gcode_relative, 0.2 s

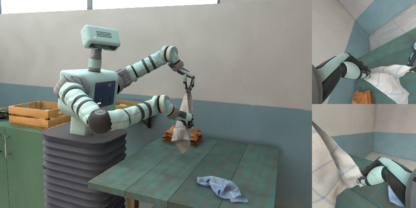R 544 24 1009, -7 70 -71, 99 15 4, 0, tips 13 31 106, 18 41 105, 4 42 107. L 505 126 1161, 0 0 -100, -89 -46 0, 0, tips 13 -36 105, 20 -41 105, 4 -41 107. Base. Camera 926 -1256 1324, -39 91 -16, 92 40 3

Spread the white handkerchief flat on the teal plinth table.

T1 G91 G1 X-8.0 Y-7.1 Z5.8 A-5.1 B-1.5 C-0.1 S0.0
T2 G91 G1 X-5.0 Y5.8 Z-4.4 A0.0 B0.0 C-6.1 S0.6
